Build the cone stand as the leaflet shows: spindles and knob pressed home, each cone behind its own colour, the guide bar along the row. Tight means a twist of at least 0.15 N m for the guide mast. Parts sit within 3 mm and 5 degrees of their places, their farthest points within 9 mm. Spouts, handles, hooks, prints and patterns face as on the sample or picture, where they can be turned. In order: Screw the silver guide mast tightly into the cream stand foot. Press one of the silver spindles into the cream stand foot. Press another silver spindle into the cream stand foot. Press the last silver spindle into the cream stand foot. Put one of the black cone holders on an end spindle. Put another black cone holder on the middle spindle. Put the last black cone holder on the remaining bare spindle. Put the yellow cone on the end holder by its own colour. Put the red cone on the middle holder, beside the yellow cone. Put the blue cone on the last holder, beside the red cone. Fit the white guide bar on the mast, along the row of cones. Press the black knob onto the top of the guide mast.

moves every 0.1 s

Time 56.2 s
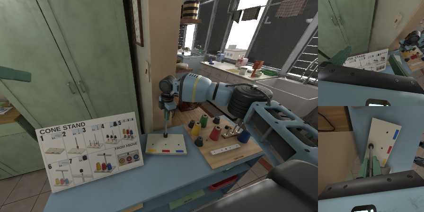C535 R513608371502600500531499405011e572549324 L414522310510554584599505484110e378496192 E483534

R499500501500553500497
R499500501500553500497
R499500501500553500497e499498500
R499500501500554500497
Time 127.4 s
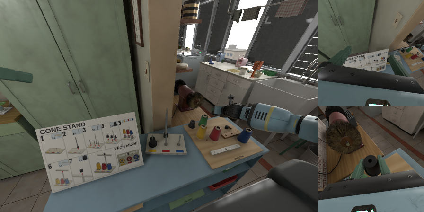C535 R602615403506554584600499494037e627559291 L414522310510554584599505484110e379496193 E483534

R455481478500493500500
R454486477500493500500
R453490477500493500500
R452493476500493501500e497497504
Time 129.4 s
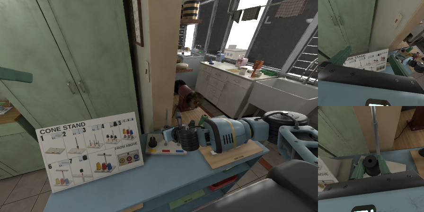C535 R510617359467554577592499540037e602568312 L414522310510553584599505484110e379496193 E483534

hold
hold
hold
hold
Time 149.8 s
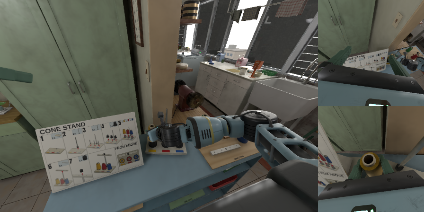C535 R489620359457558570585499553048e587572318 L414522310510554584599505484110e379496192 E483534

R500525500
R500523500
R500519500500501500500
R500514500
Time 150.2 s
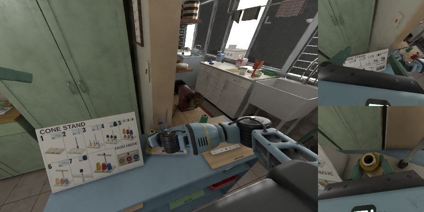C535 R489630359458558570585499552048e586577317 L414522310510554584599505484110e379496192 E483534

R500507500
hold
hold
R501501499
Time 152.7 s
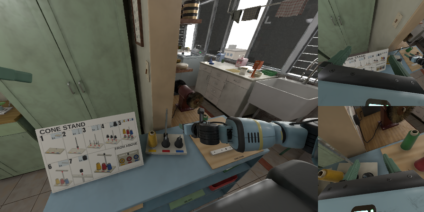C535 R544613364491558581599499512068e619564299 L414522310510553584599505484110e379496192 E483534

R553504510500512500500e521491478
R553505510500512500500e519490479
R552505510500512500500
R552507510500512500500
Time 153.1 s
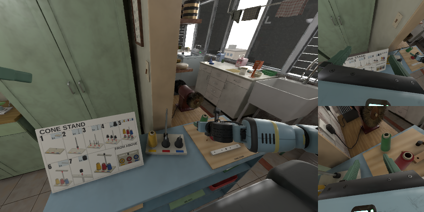C535 R568616367505558581600500494068e628560289 L414522310510554584599505484110e379496192 E483534

R552507510500512500500
R552508511500512500500
R550509510500511500500
R542508508500509500500
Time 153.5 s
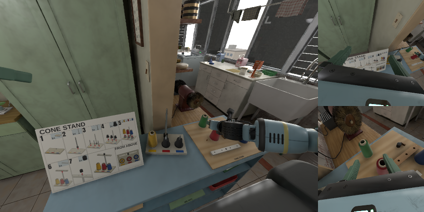C535 R590619371519558579597500477068e633559281 L414522310510554584599505484110e379496192 E483534

R532507506500507500500
R517504503500504499500
hold
R500500500500501500500
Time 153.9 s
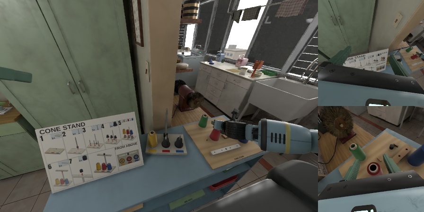C535 R596621372523558578596499472068e634559279 L414522310510554584599505484110e379496192 E483534

hold
hold
R500511500
R500521500499500500500
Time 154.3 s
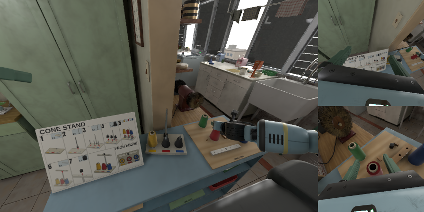C535 R597624372524558578596499471068e633559280 L414522310510553584599505484110e379496192 E483534

R499526500
R500524500
R500522499
R500518499
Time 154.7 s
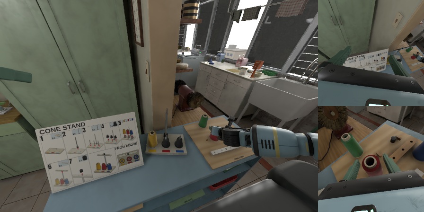C535 R596634372524558578596499472068e631563283 L414522310510554584599505484110e379496192 E483534

R500510500
hold
R500500500
R500500500500500500497
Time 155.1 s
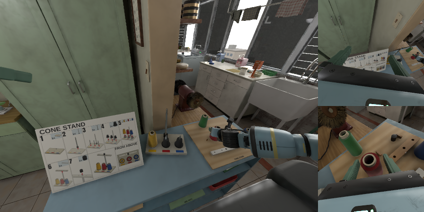C535 R596636372524558578596499472068e631564284 L414522310510554584599505484110e379496192 E483534

hold
R500500500500500500497
hold
R500500500500500500497
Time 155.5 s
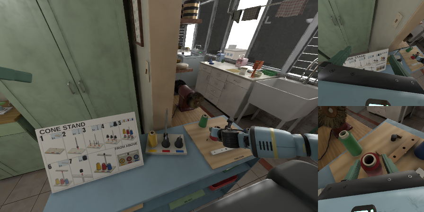C535 R596636372524558578596499471063e631564284 L414522310510554584599505484110e379496192 E483534

hold
R500500500500500500497
hold
R500500500500500500497
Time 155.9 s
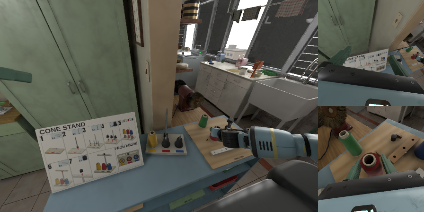C535 R596636372524558578596499471053e631564284 L414522310510554584599505484110e379496192 E483534

hold
R500500500500500500497
hold
R500500500500500500497
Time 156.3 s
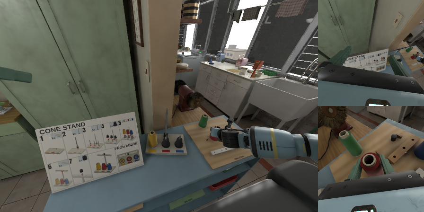C535 R597636372524558578596499471048e631564284 L414522310510554584599505484110e379496192 E483534

hold
R500500500500500500497
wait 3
R498488500500499500500
R495476500
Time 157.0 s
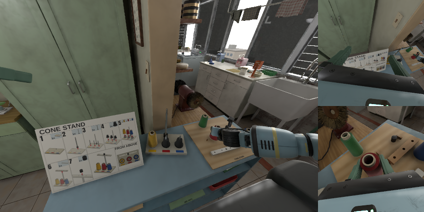C535 R596632372523558578596499472048e631563283 L414522310510554584599505484110e379496192 E483534

R487471499500497500500
R478473496500495500500
R467475494500493500500
R457477494500490500500e496495508
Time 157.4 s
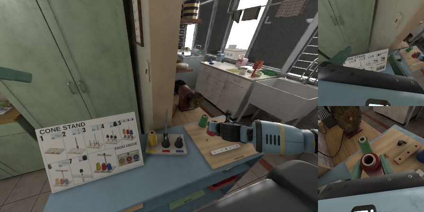C535 R584621370516559579598499481048e632560282 L414522310510554584599505484110e379496192 E483534

R452479493500489500500
R451480492501489500500
R451483491500488500500
R451482492500488500500
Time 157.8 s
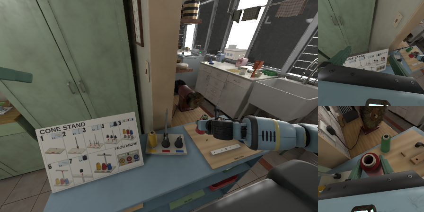C535 R563613368502559581600499498048e628560288 L414522310510554584599505484110e379496192 E483534

R450483492500488500500
R449485491500488500500
R449486491500488500500e480499522
R449486491500488500500e478498523
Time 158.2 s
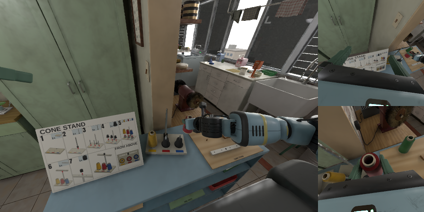C535 R540606365487559580599499516048e621561298 L414522310510553584599505484110e379496193 E483534

R449487490500488500500e476499523
R450490490500488501500e475500522
R452492491500489501500
R457497492500490500500
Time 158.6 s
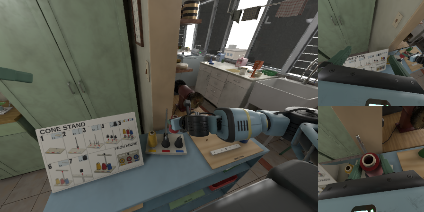C535 R521602361475559577595500531048e610561308 L414522310510554584599505484110e379496193 E483534

R467503494500492500500
R479509496500495500500
R489516497500497500500
R495519498
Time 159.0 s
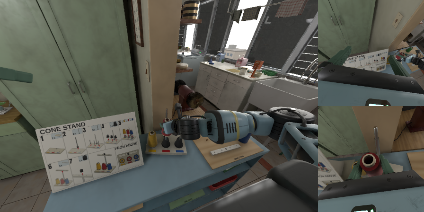C535 R510607359468559574592499540048e603563312 L414522310510554584599505484110e379496192 E483534

R499513499
hold
R500500500
hold
R500501500
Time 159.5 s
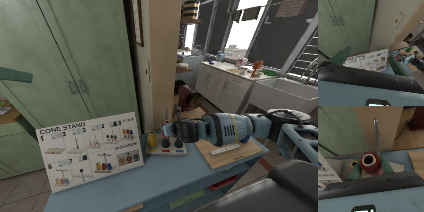C535 R510610359468559574592499540048e603565312 L414522310510554584599505484110e379496193 E483534

R500505500
R501510499501500500500
R501517499
R500522500
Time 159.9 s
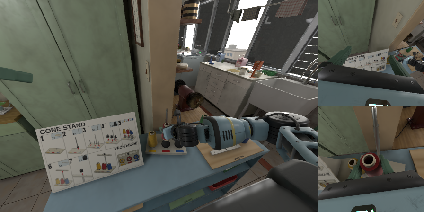C535 R510614359468558575592499540048e603568312 L414522310510554584599505484110e379496193 E483534

R500524500
R500525500
R500525500
R500523500
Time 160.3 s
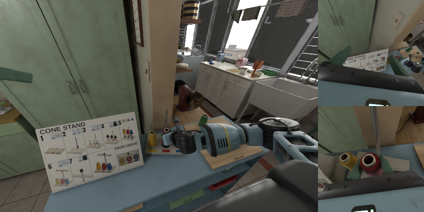C535 R510625359468558575592499540048e601573311 L414522310510554584599505484110e379496192 E483534

R500519500
R500514500
R500507500
hold
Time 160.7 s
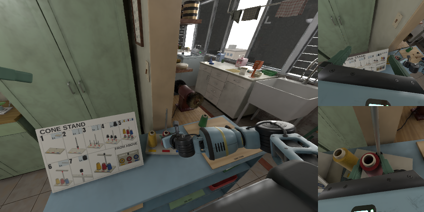C535 R510631359468558575592499540048e600577310 L414522310510553584599505484110e379496193 E483534

hold
R501501499
R501501499499500500516
hold
R500501499500500500500
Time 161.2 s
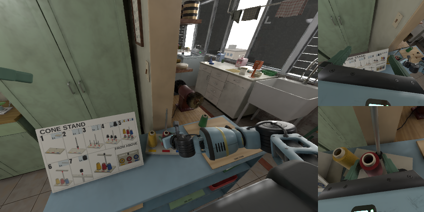C535 R510632359468558575592499540064e600577310 L414522310510554584599505484110e379496193 E483534

hold
R500499500
hold
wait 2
R500485500
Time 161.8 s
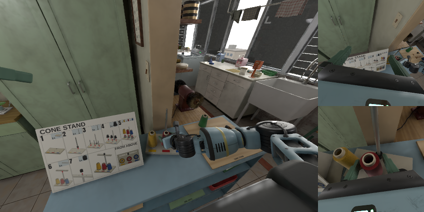C535 R510631359468558575592499540064e601577310 L414522310510554584599505484110e379496193 E483534

R500470500500500500504e504482504
R503466500
R507471500500501500500
R515477502500504500500
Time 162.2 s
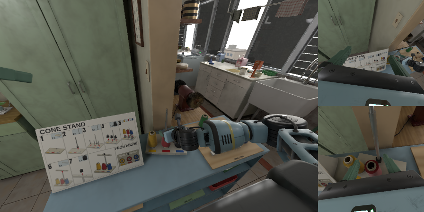C535 R511618359468558575592499539068e604569311 L414522310510554584599505484110e379496192 E483534

R524484503500506500500
R538489505500508500500
R548493506500510500500
R553495506500511500500
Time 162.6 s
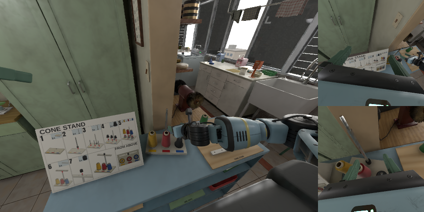C535 R524613360476558578595499530068e614565304 L414522310510554584599505484110e379496192 E483534

R554498505500512500500
R554500506500512500500
R553501506501512500500
R553501506501512500500
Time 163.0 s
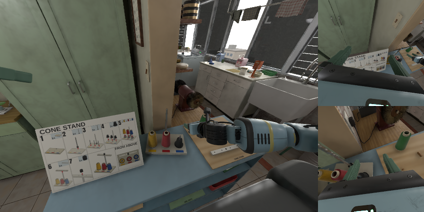C535 R551612362492557581599499510068e625562292 L414522310510553584599505484110e379496192 E483534

R554502505500512500500
R554502505500512500500
R554503505500511500500
R554503505500511499500
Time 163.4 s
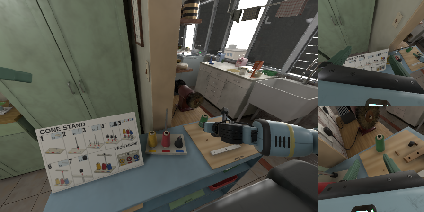C535 R575613364506557582600500493068e633558280 L414522310510553584599505484110e379496192 E483534

R554503505500512500500
R553503504500512500500
R554503504500511500500
R554504504500511500500
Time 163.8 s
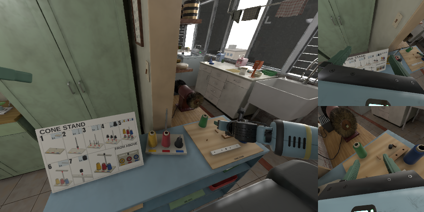C535 R599614365520557579597499476068e638555271 L414522310510554584599505484110e379496192 E483534

R554505503500512500500
R553506503500511499500
R553506503500511499500
R553508502500511500500
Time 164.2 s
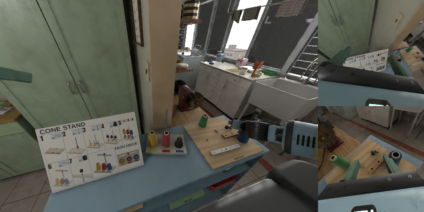C535 R622617366534557575591499459068e640552266 L414522310510554584599505484110e379496192 E483534

R551508502501511500500e502501494 Le500500501
R543509501500509500500
R532506501500506500500
R517504500500504500500
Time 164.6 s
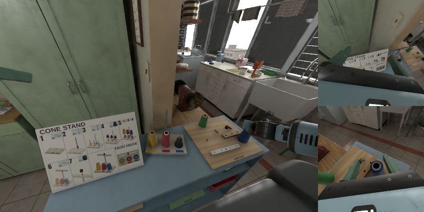C535 R641620366544557570585499448068e640553264 L414522310510554584599505484110e378496192 E483534

R505501500
hold
hold
R500511499
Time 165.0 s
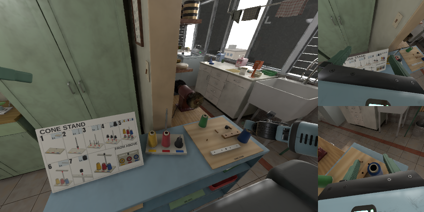C535 R643621366545557569584499446068e640553264 L414522310510554584599505484110e379496193 E483534

R500522499500499499500
R500526500
R500524500
R500522500
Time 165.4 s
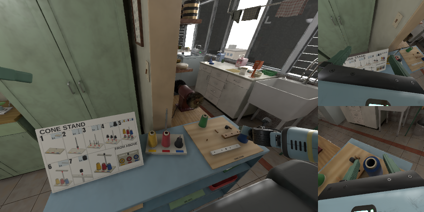C535 R643632366545556570585499447068e639555268 L414522310510554584599505484110e379496192 E483534

R500518499
R499510500
hold
R500500500
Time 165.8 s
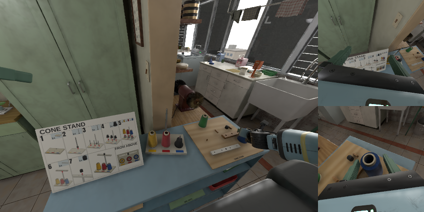C535 R643635366545556570585499447068e638557271 L414522310510554584599505484110e379496192 E483534

R500500499499500500497
hold
R500500500500500500497
hold
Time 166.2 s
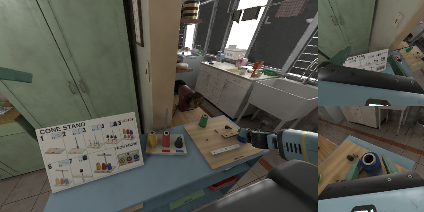C535 R643635366545556569585498447062e638557271 L414522310510554584599505484110e379496193 E483534

R500500500500500500497
hold
R500500500500500500497
hold
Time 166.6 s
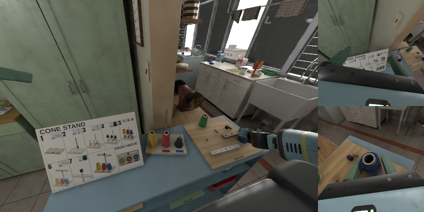C535 R643635366544556569585498447056e638557271 L414522310510554584599505484110e379496193 E483534

R500500500500500500497
hold
R500500500500500500497
hold
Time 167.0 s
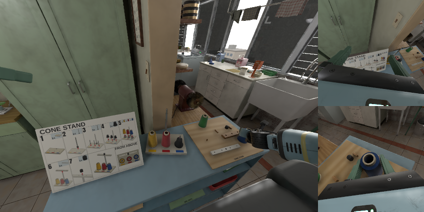C535 R643635366544556570585498447050e638557271 L414522310510554584599505484110e379496193 E483534

R500500500500500500497
hold
R500500500500500500497
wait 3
R498487500
R493475500500499500500
R483471500500496500500
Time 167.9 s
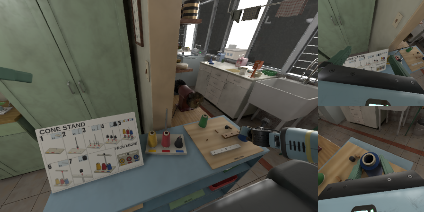C535 R642630366544557570585498447048e639555268 L414522310510554584599505484110e378496192 E483534

R472473500500494500500
R460475500500492500500
R450478499500490500500
R446481498500489500500
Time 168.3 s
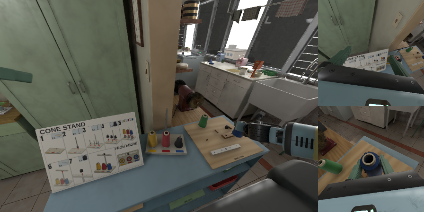C535 R625620366535557574591498458048e639553266 L414522310510554584599505484110e379496192 E483534

R445483498500488500500
R445485498500488500500
R445486498500488501500
R445486497500488501500
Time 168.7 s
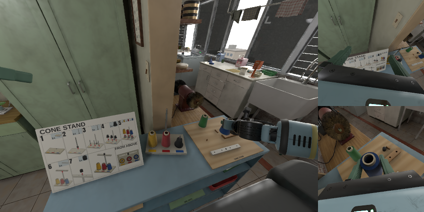C535 R601613366521557579597499475048e638554270 L414522310510554584599505484110e379496193 E483534

R444486496500488500500
R444487495500488500500
R444488495500488500500e489504523
R444488495500488500500e487503525
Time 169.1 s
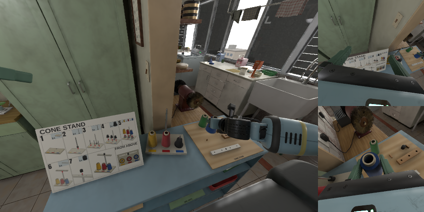C535 R579608364508558581600499491048e634557278 L414522310510554584599505484110e379496193 E483534

R444488495500488500500e485503527
R444491493500488501500
R444492493500487501500
R445492492500488500500
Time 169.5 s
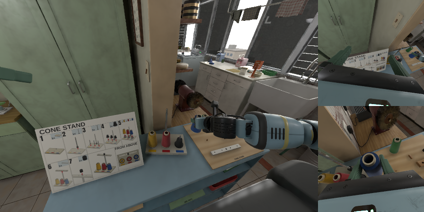C535 R551602362491557581599499512048e627558290 L414522310510554584599505484110e379496192 E483534

R449497491500489500500
R459504491501491500500
R472510493501493500500
R485516496500496501500
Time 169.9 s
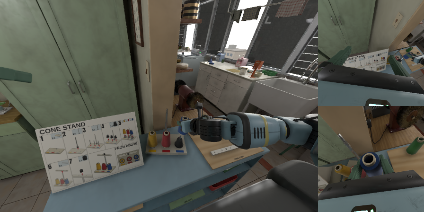C535 R533604359480557580597499525048e619562300 L414522310510554584599505484110e379496192 E483534

R493519498
R498514499500499500500
hold
hold
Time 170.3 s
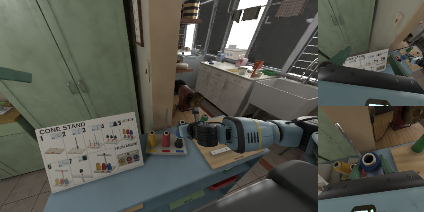C535 R531609358478557579596499527048e617564301 L414522310510554584599505484110e379496192 E483534

hold
hold
R500504499
R500510499501500499500
R500518499e497504501
